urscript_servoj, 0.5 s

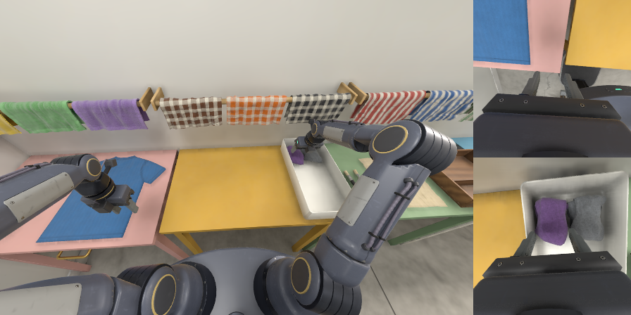R joints 17 35 2 83 -22 35 -5, 602 -364 100, 39 0 -92, 0 -100 0, 68. L joints -1 -7 -21 121 -25 62 -8, 290 359 172, -1 1 -100, 0 -100 -1, 48. Torso joints 480. Base. Head -3 49. Camera 50 -4 691, 66 -3 -75, -5 -100 0
servoj([0.2948, 0.6182, 0.0311, 1.4490, -0.3786, 0.6157, -0.0902]) # right
rq_move(96) # right
servoj([-0.0227, -0.1216, -0.3654, 2.1042, -0.4352, 1.0739, -0.1460]) # left
rq_move(143) # left
set_torso([0.480])
set_base([0.000, 0.000, 0.0000])
set_head([-0.0519, 0.8494])

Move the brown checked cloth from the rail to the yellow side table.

servoj([0.3004, 0.4623, 0.0358, 1.5830, -0.3662, 0.6463, -0.1027]) # right
servoj([-0.0228, -0.1204, -0.3653, 2.1033, -0.4347, 1.0735, -0.1460]) # left
set_base([0.000, 0.000, -0.0002])
set_head([-0.0545, 0.8494])
